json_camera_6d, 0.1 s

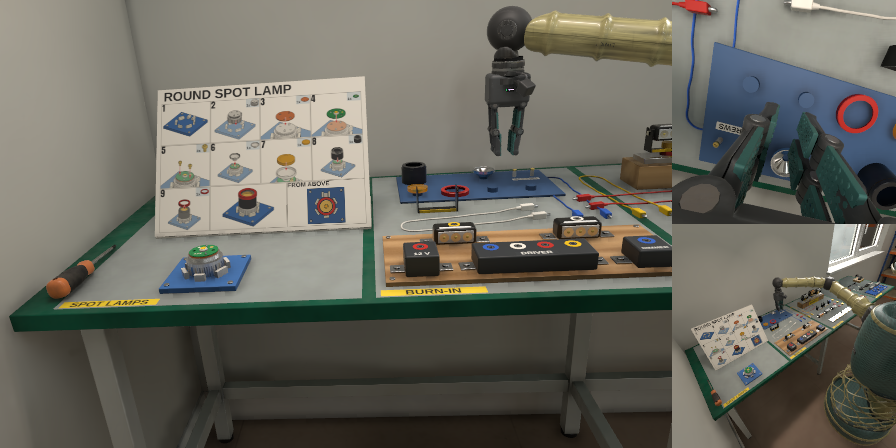R 358 -168 1125, 7 94 34, -100 4 9, 22. Base. Camera 367, -7 -93 -35
{"arm": {"position": [0.358, -0.168, 1.125], "rotation": [-0.073, 0.348, -0.935, -0.995, 0.036, 0.091], "gripper": 0.022}, "base": [0.000, 0.000, 0.000]}

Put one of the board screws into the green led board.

{"arm": {"position": [0.400, -0.184, 1.165], "rotation": [-0.073, 0.354, -0.932, -0.995, 0.039, 0.093], "gripper": 0.022}, "base": [0.000, 0.000, 0.000]}
